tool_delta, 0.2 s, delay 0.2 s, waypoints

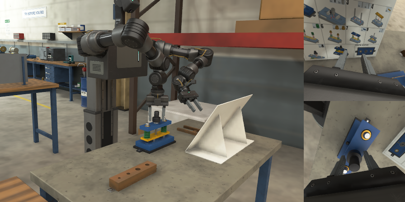R 37 362 1288, 0 100 0, 100 0 2, 55. L 261 329 1394, 46 58 -68, -83 0 -56, 42. Camera 506, 1 21 98, 100 -4 0

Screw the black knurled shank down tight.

R499500501500500419477 L500500500
